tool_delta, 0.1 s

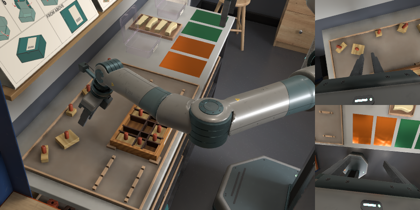R 358 692 1377, 0 100 0, 41 0 91, 128. L -179 850 863, -35 92 18, 44 -1 90, 29. Base. Camera 953, 5 66 75, 100 -8 0

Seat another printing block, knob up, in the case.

R500500500 L531459522502504498500 B500500500
